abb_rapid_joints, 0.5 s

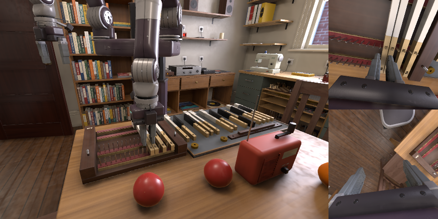R joints 6 17 15 127 0 20 -6, 347 -221 296, 0 0 -100, 0 100 0, 94. L joints 5 57 36 69 1 18 33, 459 224 64, -2 -1 -100, -63 78 1, 18. Torso joints 822. Base. Camera 861 391 341, -90 -25 -36, -27 96 1
T_ROB_R: MoveAbsJ [6.2,17.5,14.9,127.5,-0.2,20.2,-6.1], vmax, fine, tool0;
T_ROB_R: g_MoveTo 94.0;
T_ROB_L: MoveAbsJ [5.2,57.5,35.9,69.5,0.9,18.2,32.7], vmax, fine, tool0;
T_ROB_L: g_MoveTo 17.9;
Set_torso [821.8];
Set_base [0.0,0.0,0.0];

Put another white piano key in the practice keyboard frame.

T_ROB_R: MoveAbsJ [6.2,17.3,14.9,127.6,-0.2,20.2,-6.0], vmax, fine, tool0;
T_ROB_L: MoveAbsJ [9.7,45.7,39.9,80.1,-2.1,14.4,31.1], vmax, fine, tool0;
